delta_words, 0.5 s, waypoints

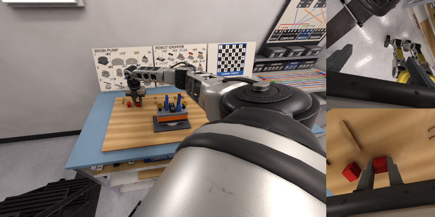R -159 468 519, 0 100 0, 100 0 -7, 26. L -423 116 -207, 0 100 0, 63 0 77, 110. Base. Head -51 45. Camera 504, 0 70 71, 100 0 0

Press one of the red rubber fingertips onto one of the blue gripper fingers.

R right 6 up 28 near 5 ccw 3 close 10 L right 0 B500500500
